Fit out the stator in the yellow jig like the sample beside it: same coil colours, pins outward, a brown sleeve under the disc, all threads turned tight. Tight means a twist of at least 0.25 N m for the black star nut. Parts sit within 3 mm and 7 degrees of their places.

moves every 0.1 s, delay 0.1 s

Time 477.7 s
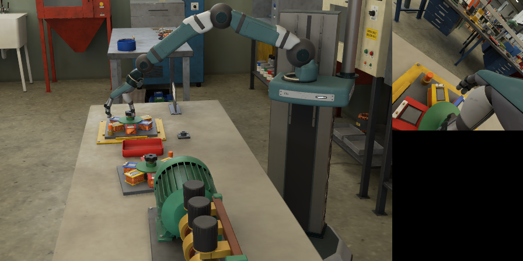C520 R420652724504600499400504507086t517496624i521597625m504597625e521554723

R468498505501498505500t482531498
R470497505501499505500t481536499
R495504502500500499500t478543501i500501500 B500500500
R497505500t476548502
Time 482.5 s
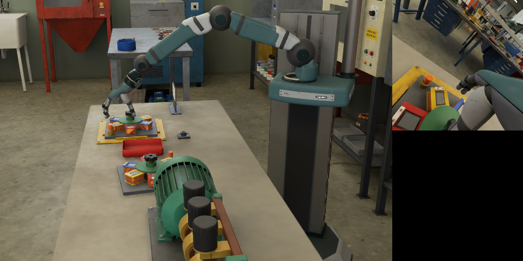C520 R418653723503600498400503507095t511487622i521598625m504597625e521555722

Rt485531501
Rt485532501
Rt486532501
Rt486533501
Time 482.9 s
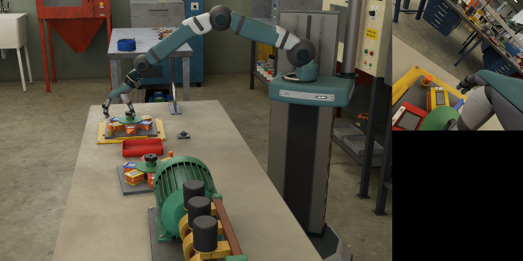C520 R418653723503600498400503507096t511487622i521598625m504597625e521555722

Rt487533501
hold
R490501494t488533501
R489501493
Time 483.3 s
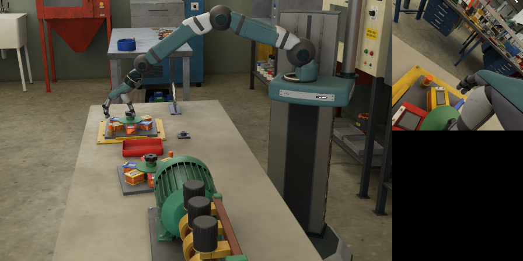C520 R418652723503600498400503507094t511488622i521598625m504597625e521555722

R489501493t489532501
R489501493501498501500t490533501
R488501493t492533502
R488501494501498501500t494533502
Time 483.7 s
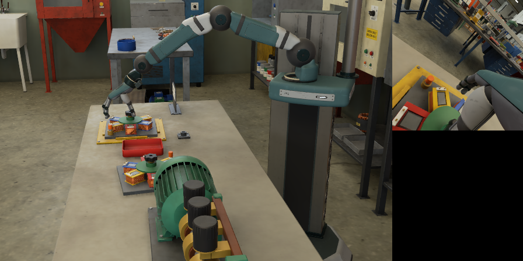C520 R418653722503600499400504506094t509488622i521598625m504597625e520556722

hold
Rt497533503
Rt498533503
Rt500534503
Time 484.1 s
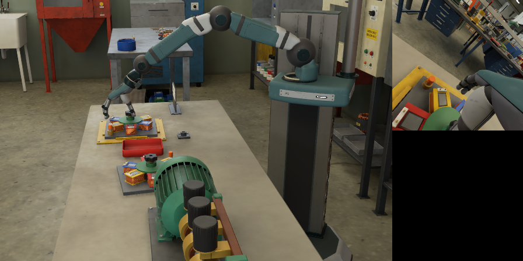C520 R418653722503600499400504505095t507488622i521598625m504597625e520556722

Rt501534503
Rt502534503
Rt504534504
R489501497t505534504
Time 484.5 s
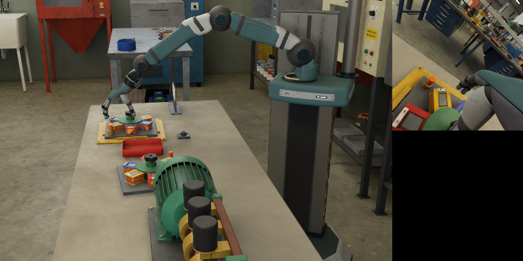C520 R418653721503600499400504505095t507488622i521598625m504597625e520556721

Rt506534504
Rt508535504
Rt509535504
Rt507534503
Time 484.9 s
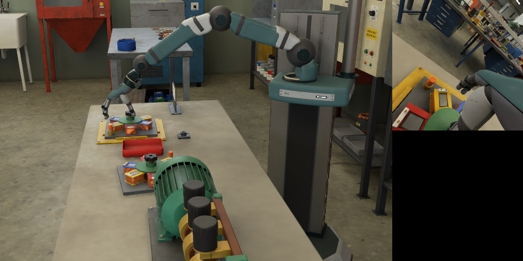C520 R416652721502600499400502504082t515501625i521598625m504597625e520557721

R501501500t501497500
R511496499501499502500t499480499
R516496498501498503500t499478499
R517495497501498502500
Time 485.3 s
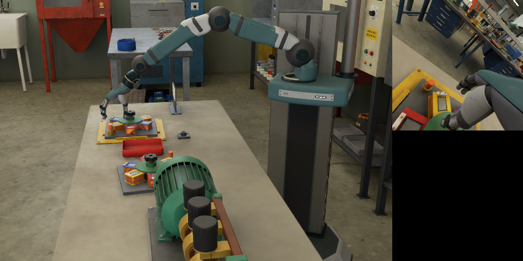C520 R417652721501600500400501503077t516505626i521598625m504597625e522553721

R515489496501498501500t499493499
R510476497
R508466498
R517461499
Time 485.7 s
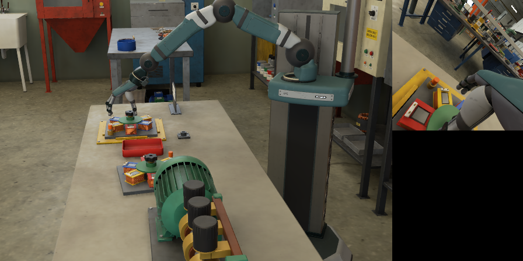C520 R423645719499600501400499501087t515496625i521598625m504597625e527543720

R529462499
R539465498
R541470498
R536477499
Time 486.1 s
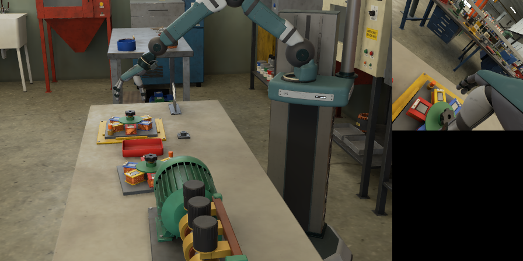C520 R436629719499600501400499501087t515496625i521598625m504597625e541526720

R526484499
R513492499
hold
R500500500
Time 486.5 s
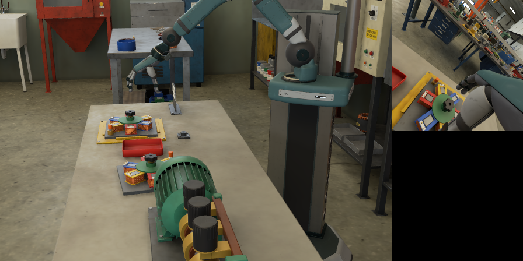C520 R445623719499600501400499501087t515496625i521598625m504597625e547521720

hold
hold
hold
hold
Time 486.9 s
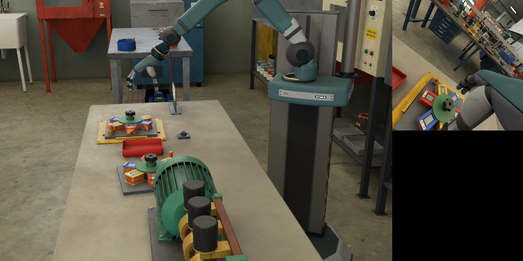C520 R445623719499600501400499501087t515496625i521598625m504597625e547521720

hold
hold
hold
hold
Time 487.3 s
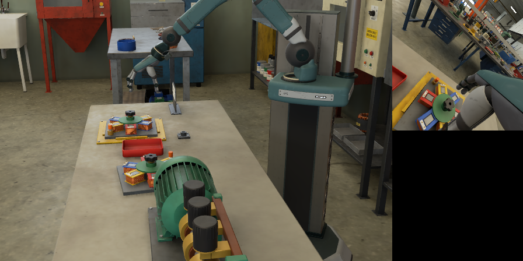C520 R445623719499600501400499501087t515496625i521598625m504597625e547521720

hold
hold
hold
hold
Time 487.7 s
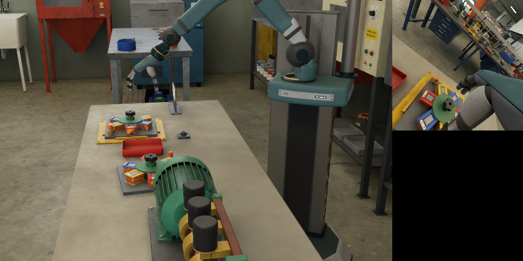C520 R445623719499600501400499501087t515496625i521598625m504597625e547521720

done
